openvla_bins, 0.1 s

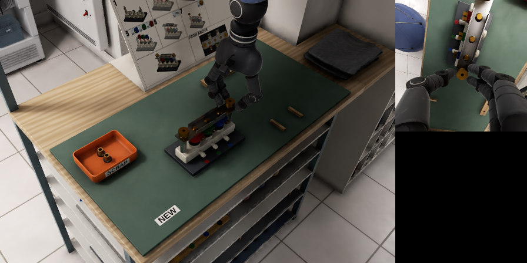R 84 -79 995, -7 67 73, -82 -46 34, 27, tips 0 -26 177, 15 24 178, -15 24 178. Base. Camera 785, 4 -69 -72

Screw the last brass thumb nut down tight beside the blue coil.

128 126 126 128 123 123 46 128 128 128 128 128 128 128 128 128 128 128 128
